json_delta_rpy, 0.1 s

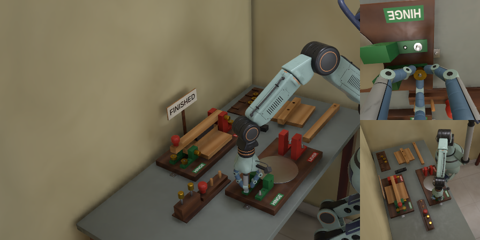R 389 369 56, 0 0 -100, 78 63 0, 21, tips 0 -18 146, 16 9 146, -17 9 146. Base. Camera 65 1613 1150, 35 -78 -52, -93 -36 -9

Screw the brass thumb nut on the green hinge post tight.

{"arm": {"rotation": {"roll": 0.0, "pitch": 0.0, "yaw": -1.0}, "grip": 0.04, "middle": {"middle_x": 0.1, "middle_y": 1.0, "middle_z": 1.1}}}
